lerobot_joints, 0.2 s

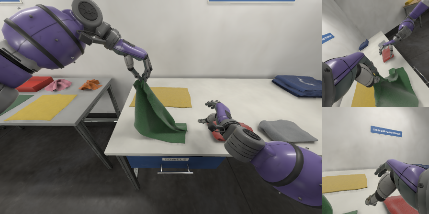R joints 51 58 -42 132 -10 -64 108, 545 -202 947, 65 31 -69, 73 -51 46, 76, tips 15 2 125, 21 92 126, 4 94 125, -13 94 121. L joints 121 35 -70 75 115 -77 -41, 575 74 1103, 3 -12 -99, -14 98 -13, 0, tips 16 -43 122, 21 -58 125, 4 -56 124, -13 -52 121. Torso joints 399. Base. Head 0 40. Camera 182 0 1288, 76 0 -65, 0 -100 0
{"right_j1.pos": 50.7, "right_j2.pos": 58.0, "right_j3.pos": -41.8, "right_j4.pos": 131.6, "right_j5.pos": -10.3, "right_j6.pos": -64.4, "right_j7.pos": 108.1, "right_grip.pos": 79, "right_thumb_x.pos": 15.3, "right_thumb_y.pos": 1.8, "right_thumb_z.pos": 125.1, "right_index_x.pos": 20.9, "right_index_y.pos": 92.4, "right_index_z.pos": 125.8, "right_middle_x.pos": 4.0, "right_middle_y.pos": 93.8, "right_middle_z.pos": 125.5, "right_ring_x.pos": -12.7, "right_ring_y.pos": 93.6, "right_ring_z.pos": 121.2, "left_j1.pos": 121.3, "left_j2.pos": 35.5, "left_j3.pos": -70.4, "left_j4.pos": 75.0, "left_j5.pos": 114.9, "left_j6.pos": -76.5, "left_j7.pos": -40.6, "left_grip.pos": 0, "left_thumb_x.pos": 16.3, "left_thumb_y.pos": -42.6, "left_thumb_z.pos": 122.3, "left_index_x.pos": 20.5, "left_index_y.pos": -58.3, "left_index_z.pos": 125.5, "left_middle_x.pos": 4.2, "left_middle_y.pos": -56.5, "left_middle_z.pos": 124.5, "left_ring_x.pos": -12.6, "left_ring_y.pos": -52.5, "left_ring_z.pos": 121.4, "t1.pos": 398.8, "forward.pos": 0.0, "left.pos": 0.0, "turn_left.pos": 0.0, "pan.pos": 0.1, "tilt.pos": 40.2}

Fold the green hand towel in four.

{"right_j1.pos": 48.3, "right_j2.pos": 56.4, "right_j3.pos": -40.2, "right_j4.pos": 131.9, "right_j5.pos": -12.4, "right_j6.pos": -65.0, "right_j7.pos": 112.6, "right_grip.pos": 80, "right_thumb_x.pos": 15.4, "right_thumb_y.pos": 0.5, "right_thumb_z.pos": 124.2, "right_index_x.pos": 20.9, "right_index_y.pos": 93.6, "right_index_z.pos": 125.0, "right_middle_x.pos": 4.0, "right_middle_y.pos": 92.8, "right_middle_z.pos": 125.5, "right_ring_x.pos": -12.7, "right_ring_y.pos": 91.5, "right_ring_z.pos": 121.3, "left_j1.pos": 124.0, "left_j2.pos": 32.5, "left_j3.pos": -69.3, "left_j4.pos": 71.1, "left_j5.pos": 115.0, "left_j6.pos": -78.2, "left_j7.pos": -38.2, "left_grip.pos": 0, "left_thumb_x.pos": 16.7, "left_thumb_y.pos": -55.4, "left_thumb_z.pos": 117.1, "left_index_x.pos": 20.2, "left_index_y.pos": -46.7, "left_index_z.pos": 121.0, "left_middle_x.pos": 3.8, "left_middle_y.pos": -53.0, "left_middle_z.pos": 123.1, "left_ring_x.pos": -12.5, "left_ring_y.pos": -52.7, "left_ring_z.pos": 121.6, "t1.pos": 398.7, "forward.pos": 0.0, "left.pos": -0.1, "turn_left.pos": 0.0, "pan.pos": 0.1, "tilt.pos": 40.2}
